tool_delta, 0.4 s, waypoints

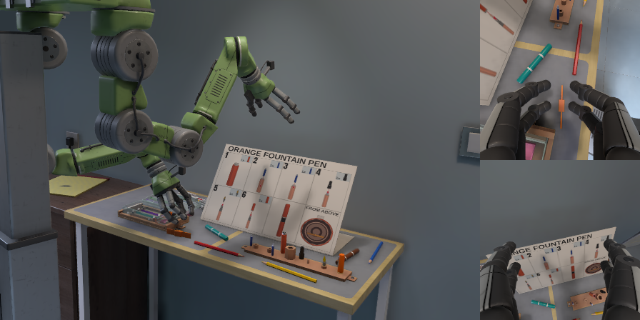R 113 201 1486, 49 70 51, 71 1 -70, 126, tips 18 -74 147, 18 74 147, -18 74 147, -18 -74 147. L -156 529 1433, 53 82 -21, -38 0 -93, 28, tips 18 22 147, 18 -22 147, -18 -22 147, -18 22 147. Base. Camera 598, 1 23 97, 100 -4 0

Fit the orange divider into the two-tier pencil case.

R500500500t500500500i500500500m500500500r500500500 L478504532500501501501t500500500i500499500m500499500r500501500 B500500500
